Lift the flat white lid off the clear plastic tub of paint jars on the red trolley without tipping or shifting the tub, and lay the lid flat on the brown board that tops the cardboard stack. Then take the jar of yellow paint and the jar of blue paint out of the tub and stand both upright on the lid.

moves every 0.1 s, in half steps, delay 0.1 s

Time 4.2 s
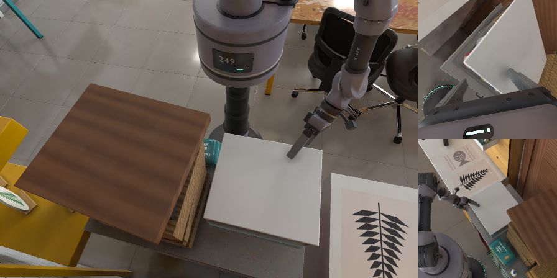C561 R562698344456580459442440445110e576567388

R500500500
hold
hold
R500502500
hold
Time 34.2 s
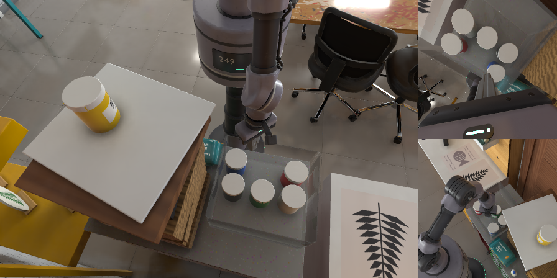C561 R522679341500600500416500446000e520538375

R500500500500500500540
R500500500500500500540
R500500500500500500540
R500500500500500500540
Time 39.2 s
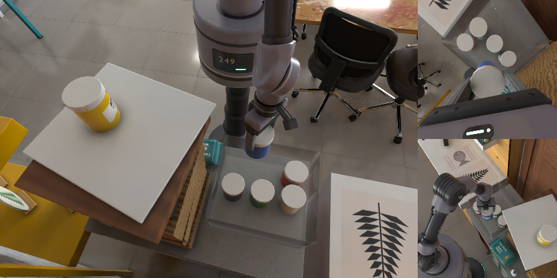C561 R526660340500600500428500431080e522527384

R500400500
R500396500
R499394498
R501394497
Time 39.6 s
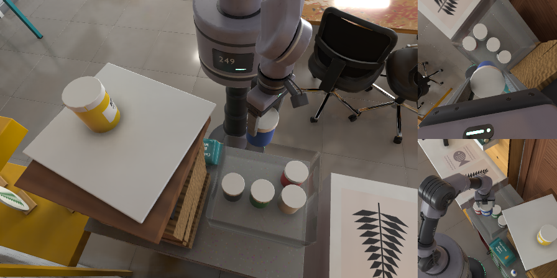C561 R526638340500600500428500431080e521516396

R501396497
R499396498
R499396498
R497396495
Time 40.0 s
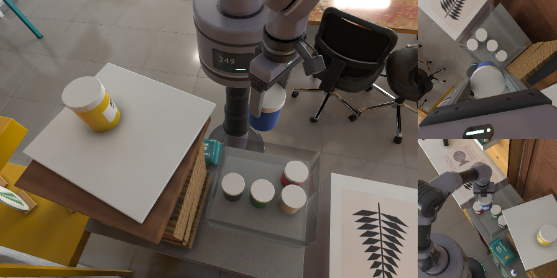C561 R526613340500600500428500431080e520507410

R487398489500502500500
R472402484501506502500
R450414478500510500500
R432432475500514500500
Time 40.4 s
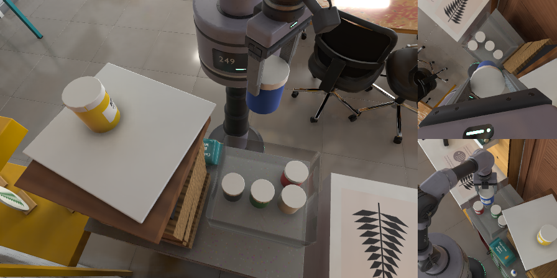C561 R520592337500600500425500434080e517505414

R416456475500518500500
R405476472498522501500
R399492471498522501500
R399500471499522503500
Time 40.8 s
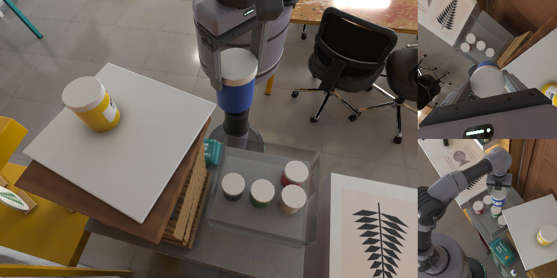C561 R501586331501600500416501446080e511508409

R400504468499520503500
R400504468499520503500
R400504468499522503500
R400506468499522503500
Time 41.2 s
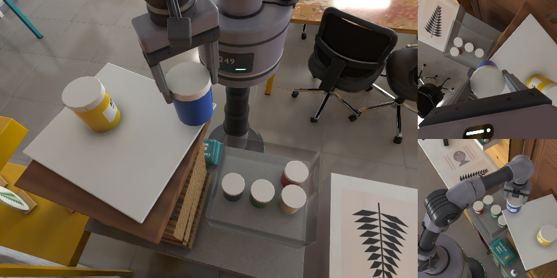C561 R482587325501600500409501458080e504512402

R404506470498520501500
R409506472498518501500
R426516476499516503500
R446528483499512503500
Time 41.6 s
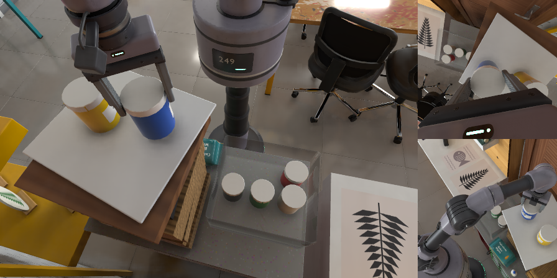C561 R460590318501600500404501473080e492525391

R471532489
R488530495500504500500
R496522500500502500500
R498514501
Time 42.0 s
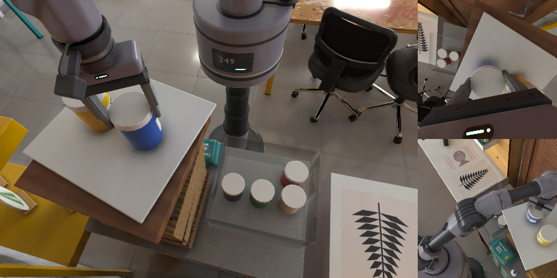C561 R456596317500600500403501476080e489528389

hold
hold
hold
R500504500500500500523
hold
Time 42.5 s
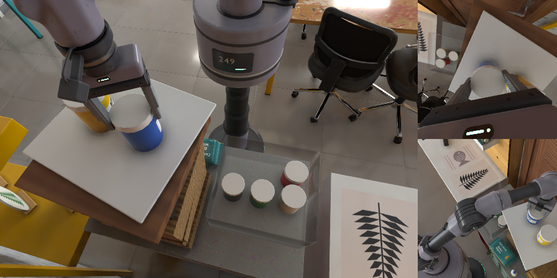C561 R456597317500600500403500476080e489528389

R500502500
R500500500
R500498500
R500494500
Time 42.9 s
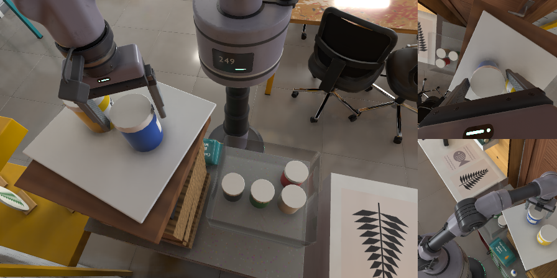C561 R456597317500600500403500476103e489528389

R500480500
R501464502
R504450507495500499500
R508446514492500498500
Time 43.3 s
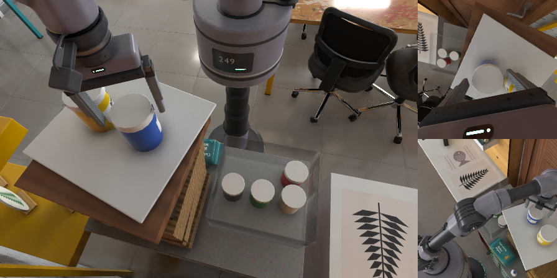C561 R457590317500600499403500476103e490526391

R512462521489500497500
R514482524485500495500
R515490526484500496500
R514492529484500496500
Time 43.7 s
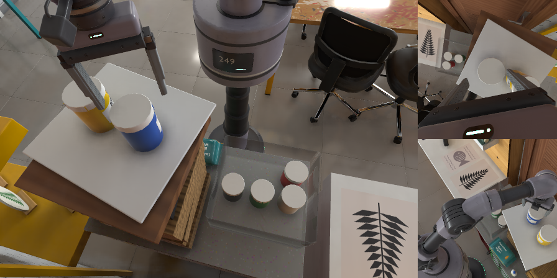C561 R459585321503599490403500476103e492519398

R518490531481500495500
R519488533480500493500
R521488536478500494500
R521488536477500493500
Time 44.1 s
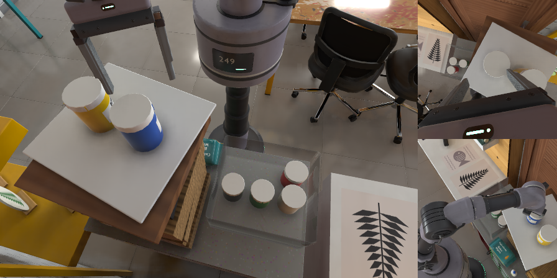C561 R463583328506597475403500476103e497509412

R521488541477500493500
R521488541475498494500
R522488538478500494500
R519488533481500495500
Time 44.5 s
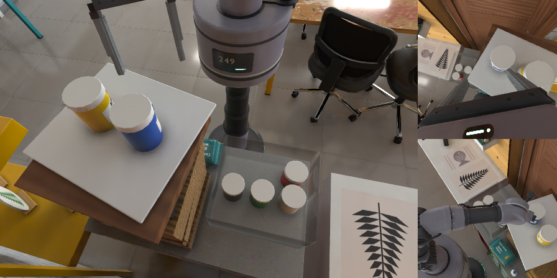C561 R468580337510590457403499475103e503502428

R513492522485500495500
R508496514491500496500
R503498505
hold
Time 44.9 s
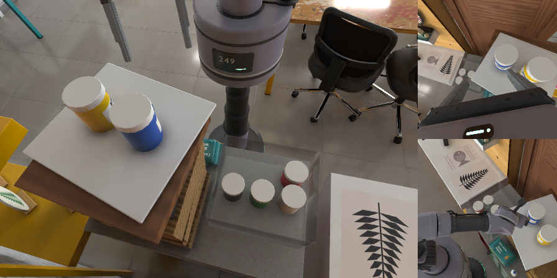C561 R470579341513585448403500476103e508499437

hold
R500500500
hold
hold
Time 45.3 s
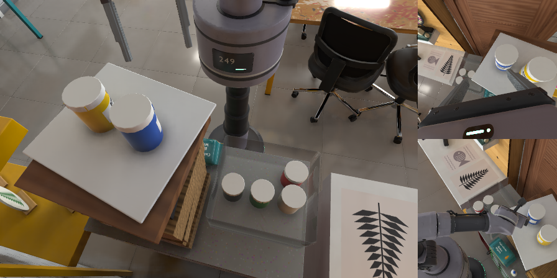C561 R470579341513585449403500476103e508499437

hold
hold
hold
hold
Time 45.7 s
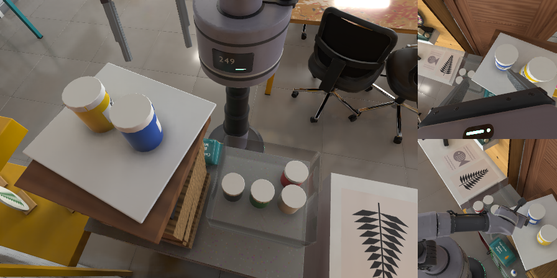C561 R470579341513585449403500476103e508499437

hold
hold
hold
hold
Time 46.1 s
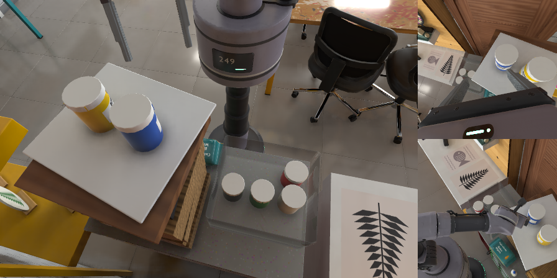C561 R470579341513585449403500476103e508499437

done
